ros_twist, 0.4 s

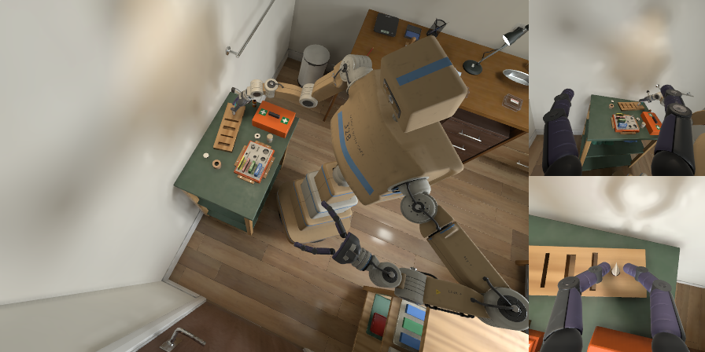R 488 -550 897, 53 -26 -81, -44 -90 0, 19, tips 0 -18 146, 0 17 146. L 358 257 1345, 65 -75 -7, -68 -63 37, 126, tips 0 75 146, 0 -74 147. Base. Camera 550 333 2075, -11 -34 -94, -97 22 4

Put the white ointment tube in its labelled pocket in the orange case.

right_twist: {linear: {x: 0.002, y: -0.001, z: -0.023}, angular: {x: 0.00, y: 0.00, z: 0.00}}
right_gripper: {position: 0.018}
right_thumb: {thumb_x: 0.000, thumb_y: 0.000, thumb_z: 0.000}
right_index: {index_x: 0.000, index_y: 0.000, index_z: 0.000}
left_twist: {linear: {x: 0.000, y: 0.000, z: 0.000}, angular: {x: 0.00, y: 0.00, z: 0.00}}
left_gripper: {position: 0.126}
left_thumb: {thumb_x: 0.000, thumb_y: 0.000, thumb_z: 0.000}
left_index: {index_x: 0.000, index_y: 0.000, index_z: 0.000}
cmd_vel: {linear: {x: 0.000, y: 0.000}, angular: {z: 0.000}}
